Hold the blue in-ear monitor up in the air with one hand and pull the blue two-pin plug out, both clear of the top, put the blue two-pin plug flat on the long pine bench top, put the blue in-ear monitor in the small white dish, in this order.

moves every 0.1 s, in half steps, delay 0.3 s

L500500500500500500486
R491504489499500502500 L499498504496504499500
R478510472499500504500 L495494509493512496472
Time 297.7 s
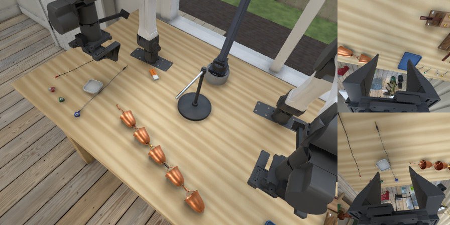C555 R453623400503600502586498450075 L574629297500600502586501450075

R463520452496500505500 L492490512490520492500
R452528436495500509500 L488486517486528491486
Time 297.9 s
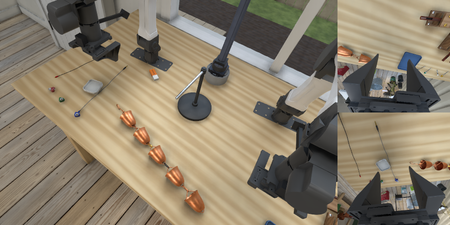C555 R453623400503600502587498450075 L574629297500600501586501449061

R445534425494498511500 L490486518485532489500
R440540419492498510490 L493484515484536486486
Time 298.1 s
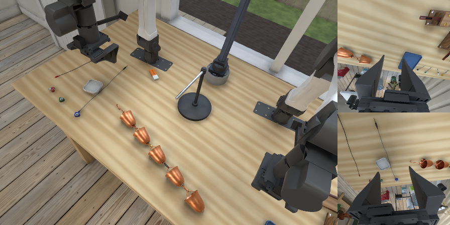C555 R450625396502600501587499450075 L573629298503600499583497444047

R437546416492498512500 L499486508482538485500
R437552418491496514488 L502486507482538484497
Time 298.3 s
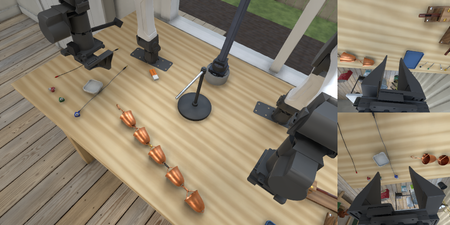C555 R445628390499600500587500450075 L572629300506600495577492436033

R440558421491494514500 L505486504484536484500
R442564426491496514492 L504484501484536486500
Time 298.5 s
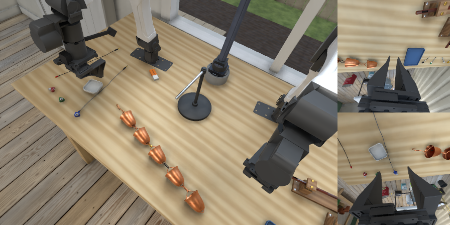C555 R440632382496600497587502451065 L571628301510599489567485428019

R451570439491496514500 L507484498485534487500
R464574456494496513500 L505486497487532487500
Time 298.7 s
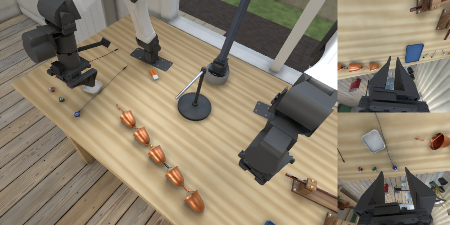C555 R434638375492600494588504452057 L572627301514598483557478421016

R477566473497496509500 L505488497489526490500
R489556488498496506500 L504490499490518492500
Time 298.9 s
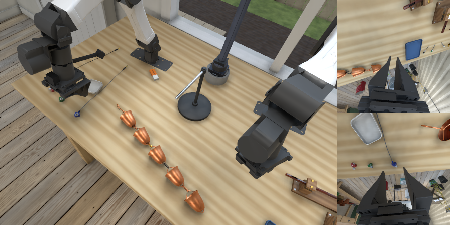C555 R429644369488599490588506452049 L572626302516596477546472416016

R495540496501498504500 L504492499492510497500
R500526500501498503497 L503492499
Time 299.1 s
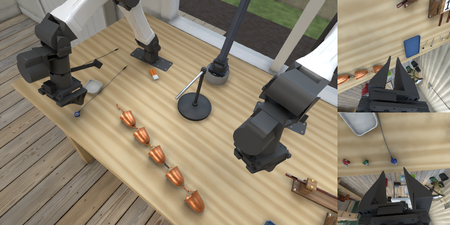C555 R426649366485598487588508453049 L572626301518595473537468413016

L501492498496504501500
hold
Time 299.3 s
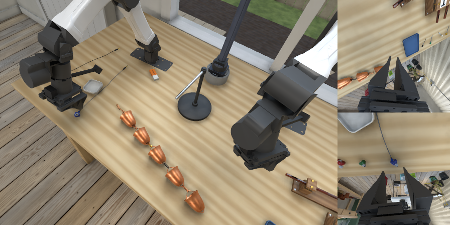C555 R426653365483598486588508453049 L573625301518594471534467412016

L501494498
hold
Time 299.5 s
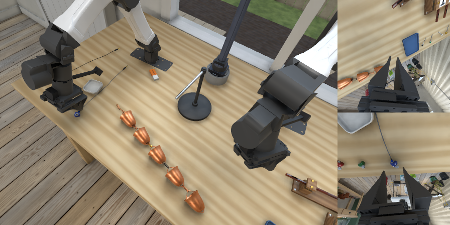C555 R426653365483598486588508453046 L573625301518594471533467412016

R500508500
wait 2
R496516492504496501497 L498492506496506499500
R492526485506492502500 L496488513495510496500
R489538482506492502495 L491486520494516492500
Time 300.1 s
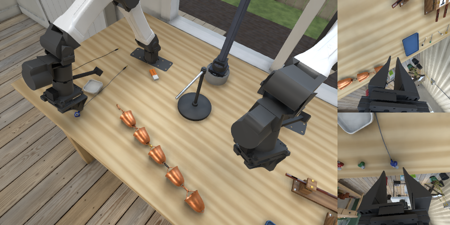C555 R426653365483598486588508453046 L573625301518594471533467412016

R489540482505492504493 L490486524493518489500
R490536486505494504500 L489484526491520489500
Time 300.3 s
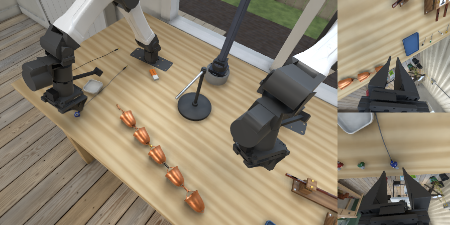C555 R426655365484598488589509455043 L572625302518594470531466411016

R492528487503494503500 L490484524489522488500
R491520489 L488482523490522486500
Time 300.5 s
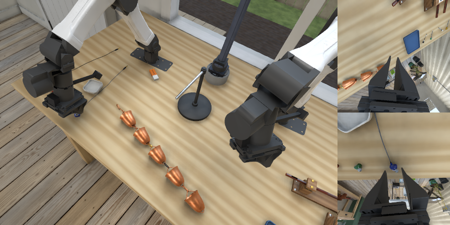C555 R425659364484598490590510457036 L570624304518593467525463410016

R492512491501496504481 L487484521492522487500
R492508491 L485486518491524489500
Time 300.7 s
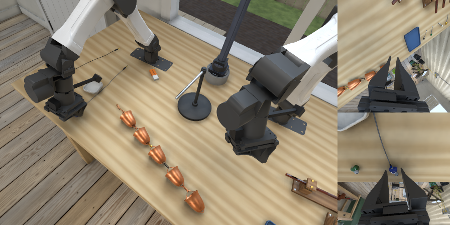C555 R425662363484598491590511458036 L568623306519591462517459410016

L485488514489524488500
L487488515489524488500
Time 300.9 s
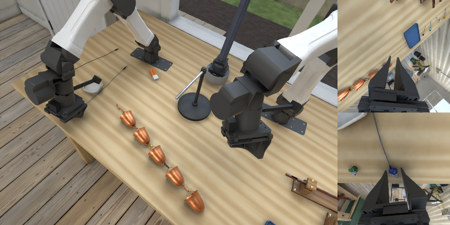C555 R424662363484598491591511459022 L566622308519589459510456411016

R496508494499498502494 L487488513489522490500
L488488511490522491500
